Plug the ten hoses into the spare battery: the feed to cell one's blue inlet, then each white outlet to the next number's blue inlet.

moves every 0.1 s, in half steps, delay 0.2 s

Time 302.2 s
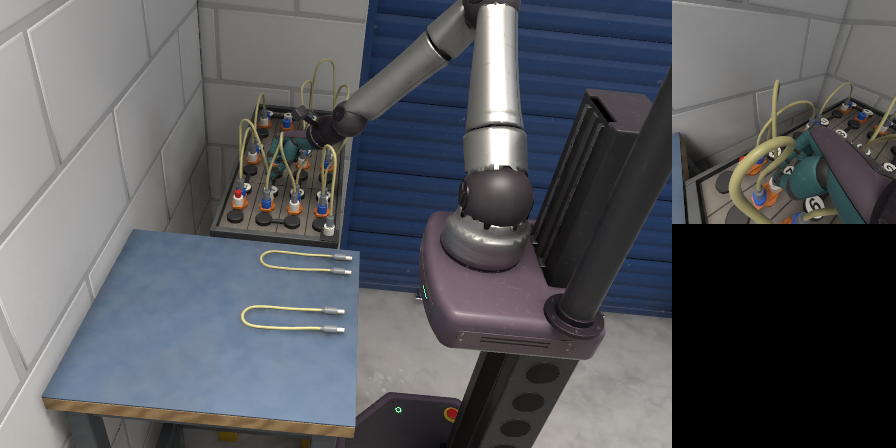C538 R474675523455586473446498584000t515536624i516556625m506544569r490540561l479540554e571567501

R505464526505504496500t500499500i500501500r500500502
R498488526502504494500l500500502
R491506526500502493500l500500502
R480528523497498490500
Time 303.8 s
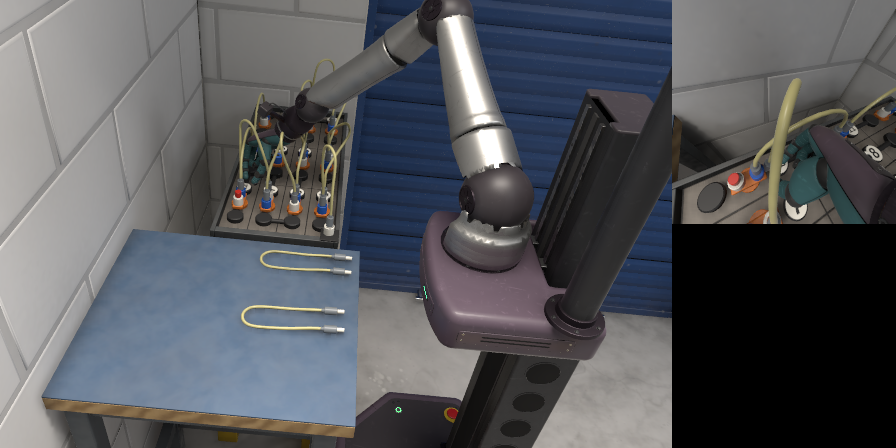C538 R460687530477588458431516571011t515528624i515565625m506544574r490541566l478539560e553579508

R488506496484476531500
R495506496485484529500
R500504497487490528500
R502502497490496523500
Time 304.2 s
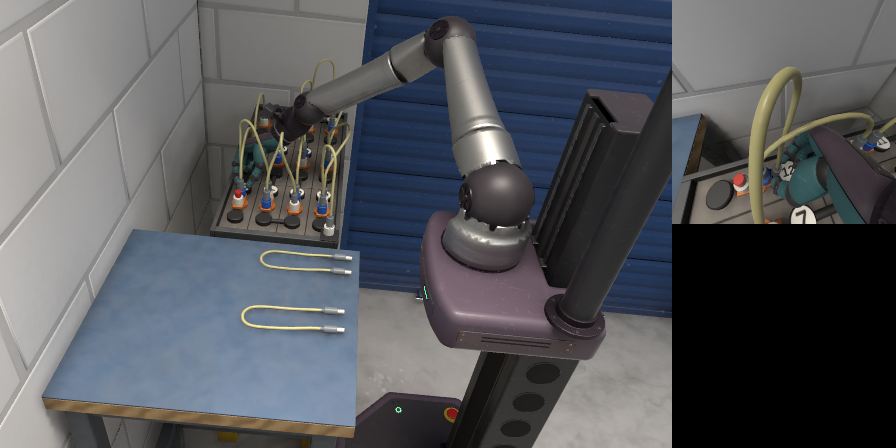C538 R456689528476581447419514557011t515528624i515565625m506544574r490541566l478539560e561594517

R504502495492498517500
R504502495494500511500
R502500497
hold
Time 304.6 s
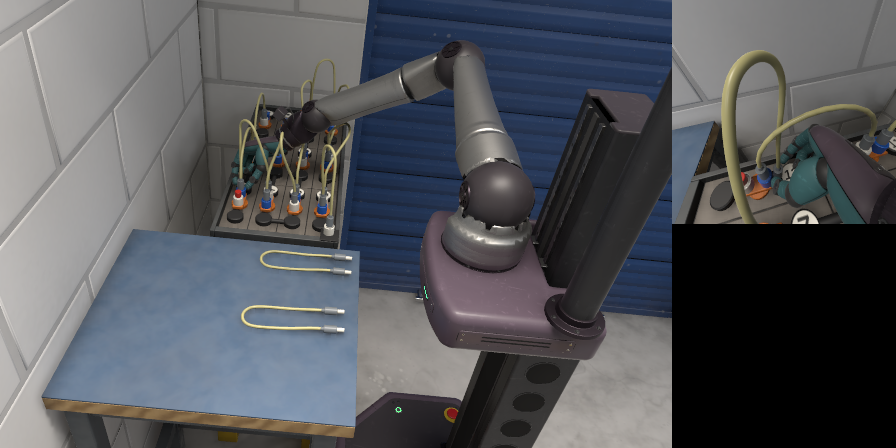C538 R456690528469575442416506554011t515528624i515565625m506544574r490541566l478539560e569605521

hold
hold
R501500498t500504500i500497500
R501500498500498500500
Rt500504500
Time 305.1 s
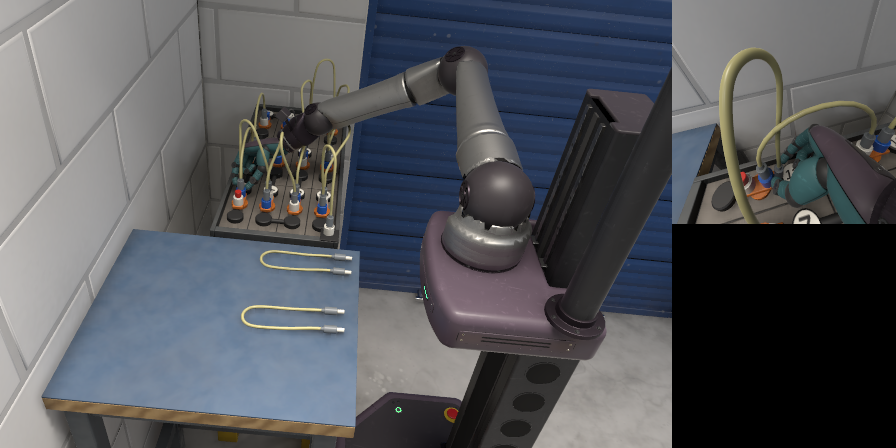C538 R456690528467573440416505554011t515528624i515565625m506544574r490541566l478539560e570608522

Rt500503500i500497500
Rt500503500
Rt500504500i500497500
Rt500499500i500496500
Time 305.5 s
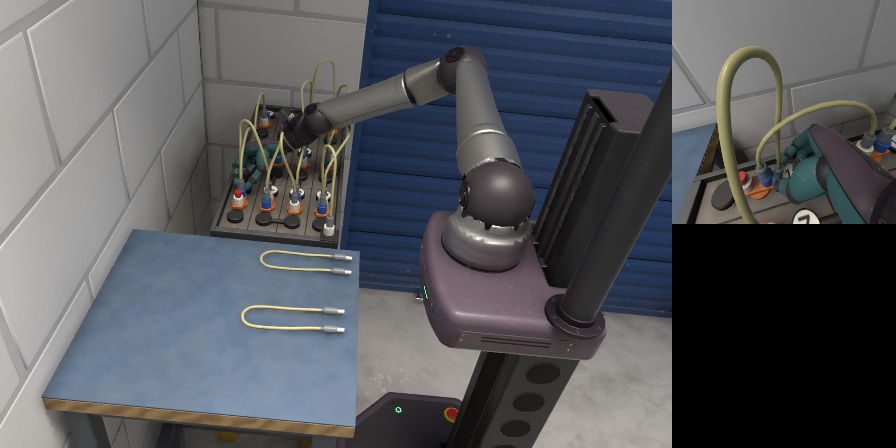C538 R456690528467573440415505553006t515532624i516562625m506544574r490541566l478539560e570608522

Rt501503499i500498499
Rt501508498i501494498m500500499r500500498l501500499
Rt501510497m500500497r500500497l501500497
Rt501508498i501496499
